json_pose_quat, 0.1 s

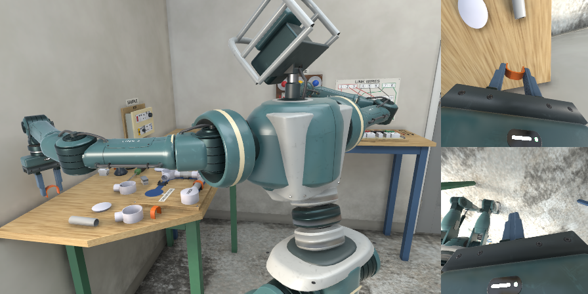R 326 -385 1002, 5 2 -100, 31 -95 0, 0. L 502 576 944, 0 0 -100, -33 94 0, 36. Base. Camera -450 519 1277, 82 -51 -26, -53 -85 -4
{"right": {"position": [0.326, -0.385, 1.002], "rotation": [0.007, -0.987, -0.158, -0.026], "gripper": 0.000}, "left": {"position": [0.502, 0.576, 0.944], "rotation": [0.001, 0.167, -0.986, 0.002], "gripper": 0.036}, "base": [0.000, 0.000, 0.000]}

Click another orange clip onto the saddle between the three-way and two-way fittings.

{"left": {"position": [0.502, 0.576, 0.947], "rotation": [0.002, 0.167, -0.986, 0.002], "gripper": 0.000}}
